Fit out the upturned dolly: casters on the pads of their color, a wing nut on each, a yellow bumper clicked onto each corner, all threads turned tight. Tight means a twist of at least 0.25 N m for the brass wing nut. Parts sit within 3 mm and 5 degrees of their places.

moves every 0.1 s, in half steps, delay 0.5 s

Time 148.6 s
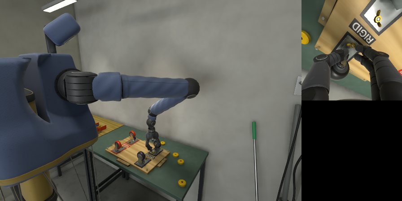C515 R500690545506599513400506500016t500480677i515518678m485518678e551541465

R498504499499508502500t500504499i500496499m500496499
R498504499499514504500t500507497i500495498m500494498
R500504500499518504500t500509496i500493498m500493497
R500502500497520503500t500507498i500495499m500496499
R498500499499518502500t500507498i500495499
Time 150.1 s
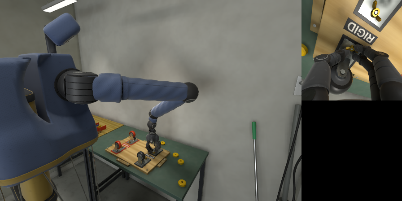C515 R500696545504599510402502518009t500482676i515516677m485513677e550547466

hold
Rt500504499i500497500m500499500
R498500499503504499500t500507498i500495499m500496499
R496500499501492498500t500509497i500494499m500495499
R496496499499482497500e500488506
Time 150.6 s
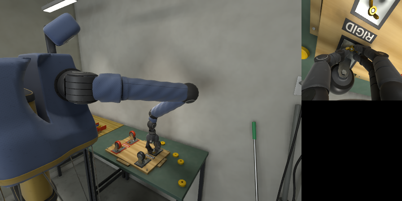C515 R501696545504599510403502525011t500482676i515516677m485515677e550548465

R496464499499486497500t500506498i500495499m500499500
R496426500t500504498i500496499m500501500
R496394500t500496500i500504500m500508501e513438481
R499386504502504501500t500481502i500518501m500520502e512432479
R512400526515510499500t500473502i500526501m500527502e513446464
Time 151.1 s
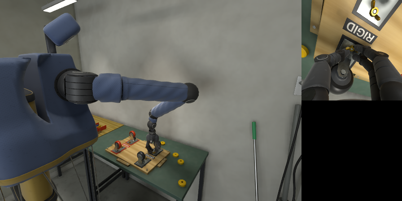C515 R500696545504599510401502517008t500483676i515516678m485511676e550546466

R526426550529518498500t500478501i500521501m500522501
R535458566539526497500
R539478574545532500500i500505500
R543492580544534503500e514550445
R547494588538536508500e508544467
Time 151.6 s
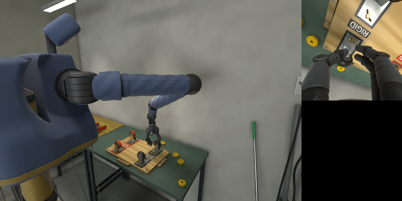C515 R501672547505599515402503518035t500470677i515528678m485528678e554532461

R548506595522538515500e495538509
R546518596501538520500e480534554
R541532585479534522500e464524598
R532542569464530523500e450516622
R524548551456528520500
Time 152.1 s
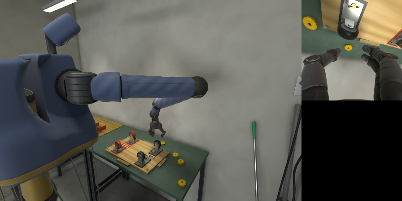C515 R512666568512589544410490543060t500458677i515540678m485541678e557538449

R516552538456528516500
R508562524462524511500
R503570514469518508500
R500550504482508504500
hold
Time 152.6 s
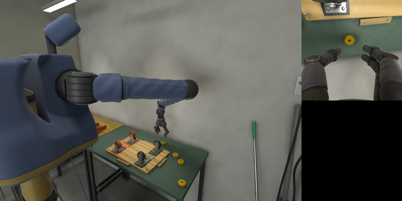C515 R523677587505597523430487570060t500458677i515540678m485541678e547544474

hold
hold
hold
hold
R497520501
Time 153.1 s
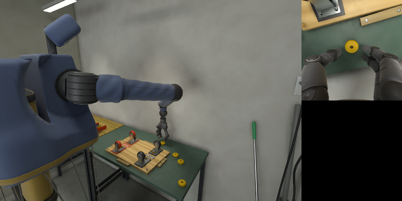C515 R525690591499600500440500580060t500458677i515540678m485541678e533553494

R498542499500502500500i500499500m500499500
R498550499t500505499i500496499m500496499e478534520
R500542500t500502500i500498500m500497500
R497530501501500498500t500506499i500495499m500495499
R497522497t500500501i500500501m500499500
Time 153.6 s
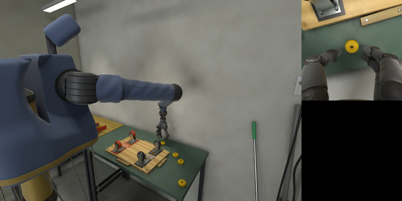C515 R524691591500600500440500580060t500458677i515540678m485541678e533554494

R496508499t500499500i500501500m500501500
R498500499
Rt500499500
Rt500504500i500496500m500496500
Ri500495500
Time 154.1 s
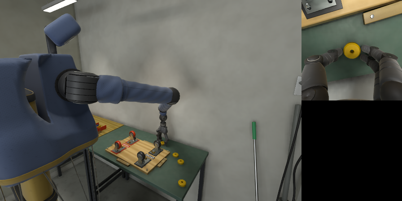C515 R524702591500600500441500581051t500462676i515536678m485536678e529560497

Rt500505500i500495500m500495500
Rt500505500i500495500m500495500
Rt500499500i500501500m500495500
Rt500505499i500496499m500497499
Rt500518495i500487497m500489497
Rt500529490i500478494m500481494
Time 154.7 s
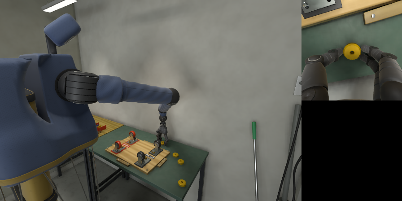C515 R525703591500600500441500581048t500464676i515535678m485535678e529561497

Rt500531488i500476493m500477493
Rt500531488i500474492m500476492
Rt500530489
hold
hold
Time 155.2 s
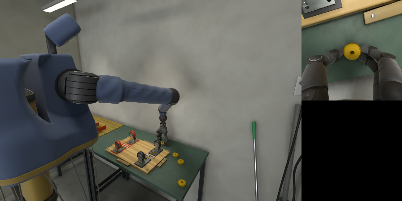C515 R525703591500600500441500581043t500467676i515534678m485532678e529561497

hold
hold
R499494497
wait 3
R496478499503500499500
R497458497505500498500
R499444487515504493500e545464448
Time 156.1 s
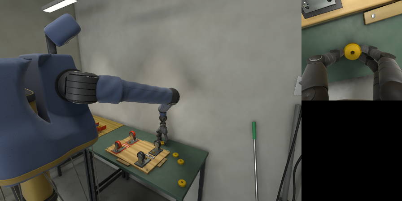C515 R525702591500600500441500581043t500467676i515533678m485532678e529560496

R501442475527506491500e567458412
R503442463536508490500e576466387
R504454450540508489500e573484371
R504466442540510489500
R509472431534512494500
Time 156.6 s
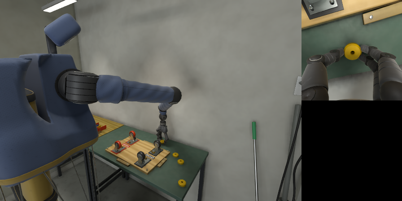C515 R525696590502600505442497581043t500467676i515533678m485532678e535556491

R515478407516514502500
R521488392494516511500e530486413
R520500399465516519500
R518510417449514522500
R514526433448512519500
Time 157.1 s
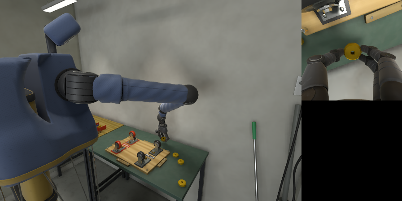C515 R527685577513592536448476582043t500467676i515533678m485532678e553551458

R510536444458510514500
R504522467478506509500
hold
hold
R496496499498500499500
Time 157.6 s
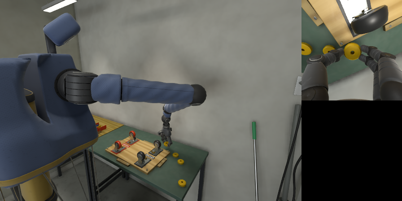C515 R533687553504599510461492592043t500467676i515533678m485532678e555547453

R497500501
R499510504496498499500
R499518502e491512518
R500522500e493512514
R498520499e495514509
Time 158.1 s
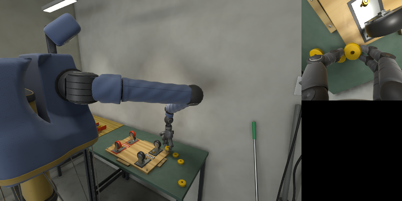C515 R533690548500600500464499593043t500467676i515533678m485532678e554549456

R496518499e495516507
R496512499
hold
R496500500
hold
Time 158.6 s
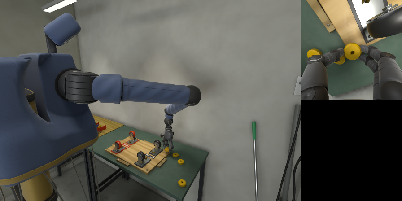C515 R534694549500600498463501593043t500467676i515533678m485532678e552550459

hold
R496506499
R496516499
R496524499
R496530499
R497532497
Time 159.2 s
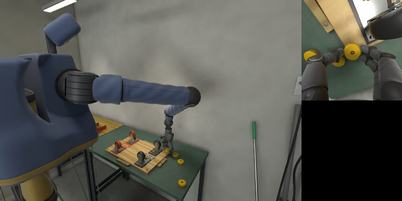C515 R534697549500600499463501593042t500467676i515533678m485532677e552552460

R497530497
R497516497i500477494m500478494
R497502497
R497494497
R497490497
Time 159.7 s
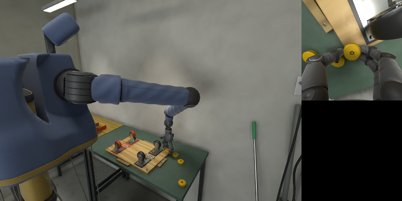C515 R534698549500600500463501593042t500466676i515532676m485530676e552553460

hold
hold
R496494499t500523492i500481495m500482495
R496496500t500508498i500493499m500494499
Rt500499500i500501500m500501500
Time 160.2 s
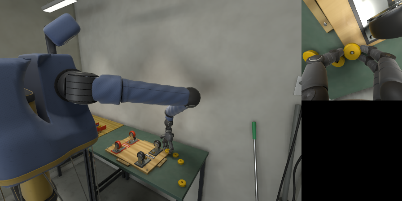C515 R534697549500600499463501593043t500467676i515533677m485531677e552553460

R496496499t500498500i500502500m500502500
R496496499t500497500i500503500m500503500
R498490499t500501500i500500499m500500499
R504462495508504496500t500496500i500504500m500505500e512478479
R514436490515510493500t500495500m500507500
R541442475520522492500i500504501m500506501
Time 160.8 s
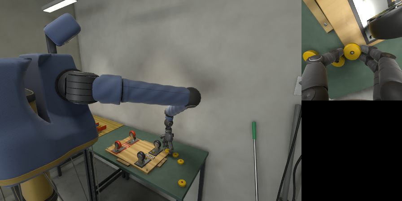C515 R534697549500600499463501593046t500465676i515534678m485533678e552553459

R566472465517532495500
R573504465499532504500
R559518479479524511500i500501500e489510536
R529514496479514511500
hold
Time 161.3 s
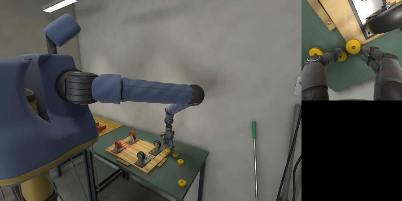C515 R538688547504600508470494595057t500459676i515539678m485540678e556547449

hold
hold
hold
hold
R497500501
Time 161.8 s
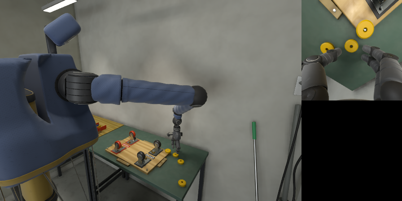C515 R550690542499600499489501599059t500459676i515540678m485541678e556549449

hold
hold
hold
hold
R496518499503500499500
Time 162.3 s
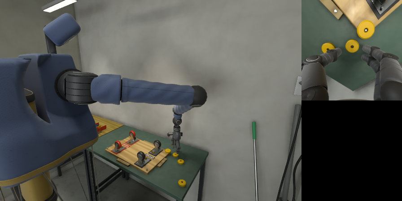C515 R550690542500600499489501599059t500459676i515541678m485541678e556549449

R497540497
R497548497t500505499i500496499m500496499
R498540499t500502500i500498500m500497500
R496530500t500506499i500495499m500495499
R496520499t500499501i500500501m500500501
hold
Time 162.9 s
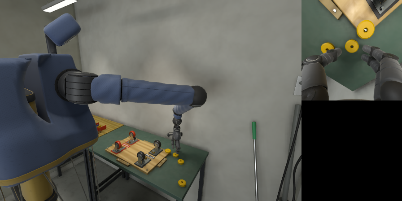C515 R550693542500600500489500599059t500459676i515541678m485541678e556551449

R496500499
R497496501
Rt500504500i500495500m500495500
Rt500505500i500494500m500494500
Rt500505500i500494500m500494500
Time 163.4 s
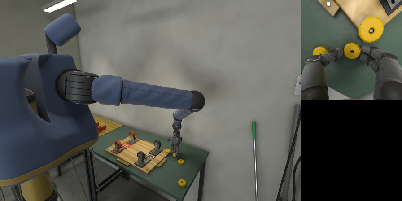C515 R550702541500600500489500599053t500462676i515538678m485538678e555556450

Rt500505500i500494500m500494500
Rt500500499i500499500m500498500
Rt500512497i500491497m500491497
Rt500524492i500482494m500483494
Rt500533488i500475492m500476492
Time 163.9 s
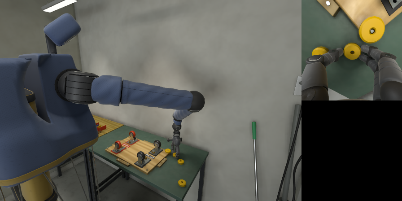C515 R550702541500600500489500599048t500464677i515535679m485534679e555556450

hold
hold
hold
hold
hold
R496494499
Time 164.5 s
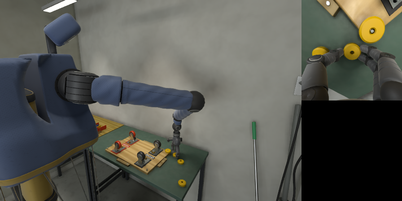C515 R550702541500600500489500599042t500467676i515532678m485531678e555556450

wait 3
R497478501e501486503
R496456499
R491428495503498499500
R482416485505494498500
R470410472514480492500e523448432
R451420459523466485500
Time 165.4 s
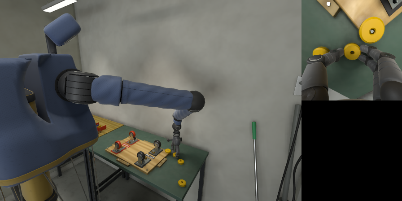C515 R550702541500600500489500599042t500467676i515532678m485531678e555556450

R438440447527456478500
R433462443529452474500
R430478442528450470500
R429488439524450469500e500510396
R424496436513448471500
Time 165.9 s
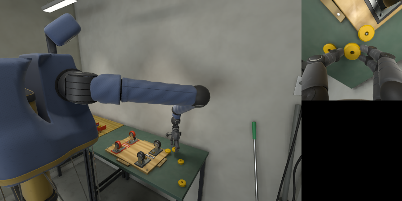C515 R546683538504600508479493597042t500467676i515532678m485531678e560543434

R418498433502446471500
R415500430492444476500e497504461
R417500431484444481500
R422498439474446490500
R426498445463448497500e506476553
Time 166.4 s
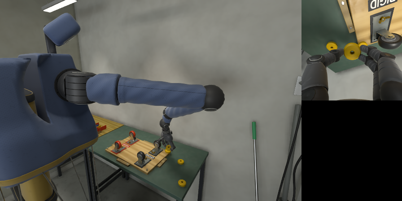C515 R529675523519591536436484575042t500467676i515532678m485531678e562542408

R430498446459450502500e503466578
R433502450457452506500
R433518445458452510500e497506567
R436532449461456513500e493536553
R449558458472470511500
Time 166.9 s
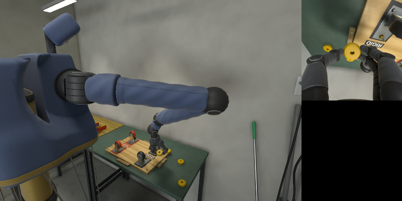C515 R508675505516593534406504535042t500467676i515532678m485531678e562541409

R467572473485486505500
R483550487
hold
R497498501
hold
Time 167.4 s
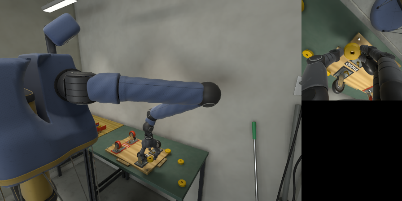C515 R491681491501600505400502492042t500467676i515532678m485531678e561544425

hold
hold
hold
hold
hold
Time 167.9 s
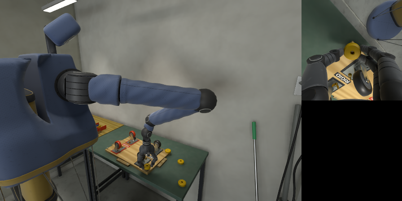C515 R489690489500600501401500488042t500467676i515532678m485531678e561549427

R499506504497500501500
R498516506
R498522506
R497522501
R498518499
R498516499
hold
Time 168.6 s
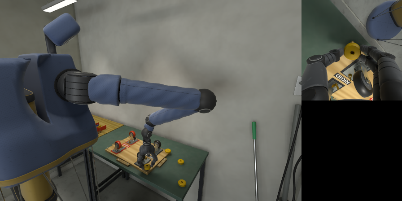C515 R489692489499600500401499489042t500467676i515532678m485531678e560550429

hold
hold
R497506501
R497514501e496506505
R498520499
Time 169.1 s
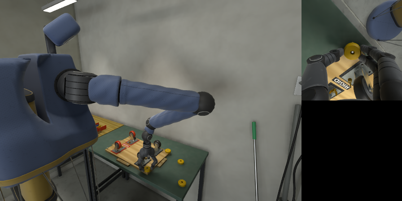C515 R489697489499600500401499489042t500467676i515532678m485531678e560554429

R498526499
R498528499
R500524500
R500514500
R498502499
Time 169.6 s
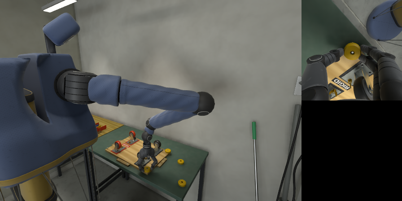C515 R489697489499600500401499489042t500467676i515533678m485531678e559553430

R497496501
R497492501
R497490501
hold
Rt500529489i500474492m500475492
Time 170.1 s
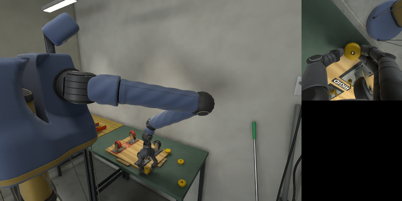C515 R489697489499600500401499489042t500468675i515533678m485532677e560553429

hold
R497494501t500522493i500480495m500481495
R497496501t500508498i500493499m500493499
R497498501t500499500i500501500m500501500
Rt500498500i500502500m500502500
Rt500497500i500503500m500503500
R497496501t500497500i500504500m500504500
R498488499t500496500i500504500m500504500
R506458502501498498500t500495501i500504500m500505500
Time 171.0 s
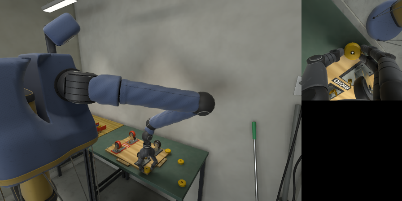C515 R489697489499600500401499489046t500466676i515535678m485534678e560553429

R520430510507494494500i500502500m500503500e510452474
R553432524520484486500t500497501e512448438
R582452532531472475500t500498500
R592476534535468470500
R590490533533468469500
R597496538523466472500e499502399
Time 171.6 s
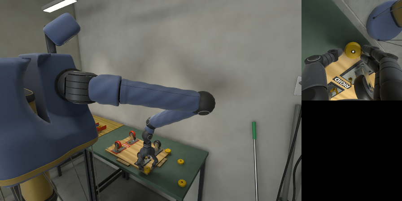C515 R490692490500600501401500488057t500460676i515540678m485539678e561548427

R609496545511462476500e500488430
R615498551494460487500e503474480
R617498554477460498500e506460534
R616500556464460510500
R612504554455462518500
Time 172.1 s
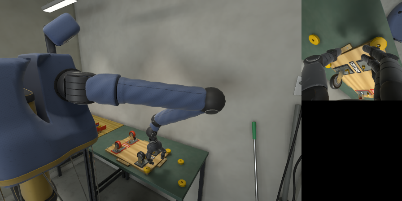C515 R512683499517594528409526467060t500458677i515540678m485540678e562545404

R602514546457468518500e495506618
R582530539469480514500e490534603
R552532521482488508500
R521516508
hold
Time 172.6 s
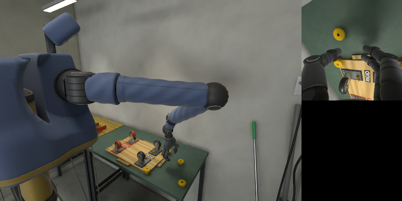C515 R542684513510598519429520433060t500458677i515541678m485540678e563536416

hold
hold
R497498501
hold
R497500501
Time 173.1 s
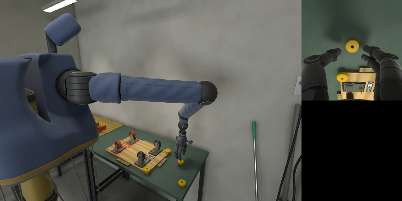C515 R557690519499600500438499421060t500458677i515541678m485540678e561540430

hold
hold
R499500497
R499518497
R498536495500502500500i500499500
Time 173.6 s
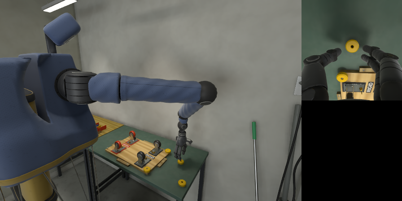C515 R557690519500600500438500421060t500458677i515541678m485540678e561540430

R497544497t500505499i500496499m500496499
R498540499t500503500i500498500m500498500
R498532499t500507499i500495499m500495499
R498520499t500500501i500500501m500500501
hold
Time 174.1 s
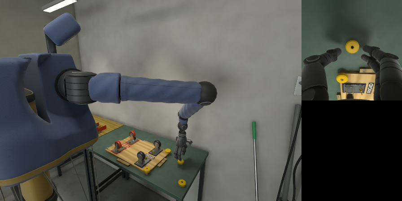C515 R557693519500600500438500421060t500458677i515540678m485540678e561543431

R496500499i500501500
Rt500499500
Rt500506500i500494500m500494500
Ri500495500
Rt500506500i500495500m500494500
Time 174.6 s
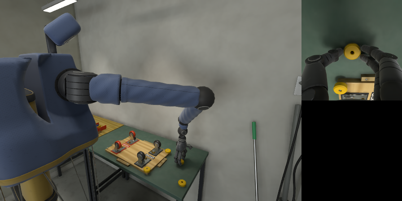C515 R557702519499600500437500422052t500462677i515537678m485537678e560548433

Rt500501500i500499500m500499500
Rt500512496i500491498m500490497
Rt500524491i500483495m500482494
Rt500533487i500476492m500474492
Rt500531488
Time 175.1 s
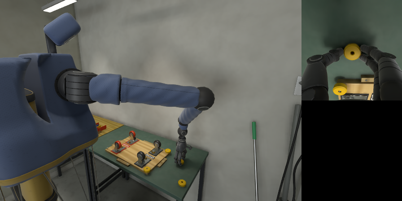C515 R557702519500600500438500422047t500465677i515534678m485534679e560548433

hold
Ri500476493
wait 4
R496494499
hold
hold
hold
R496472500
R496446500e505470493
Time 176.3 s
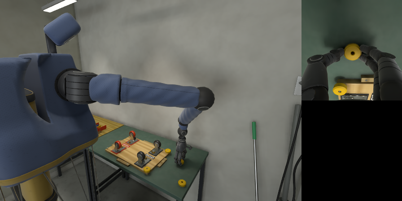C515 R557702519500600500438500422042t500468676i515532678m485533678e560548433

R497420501
R496406500
R492390505
R486382510e504440484
R482376515504502500500
